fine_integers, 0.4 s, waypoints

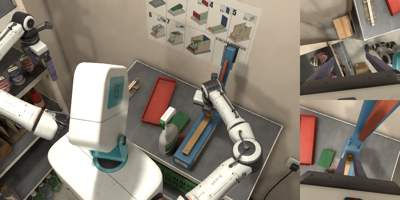R 582 -23 108, 24 9 -97, 34 -94 0, 26. L 206 589 272, 0 0 -100, 0 -100 0, 128. Camera -146 -395 1253, 43 43 -79, 67 -74 -4
58191,-2262,10843,-30250,-5263,-3906,2636,20629,58874,27229,-31414,-2,-2,12800

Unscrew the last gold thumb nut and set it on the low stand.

58179,-2279,10934,-25279,-15990,-3211,1646,20614,58877,27235,-31412,2,1,12800
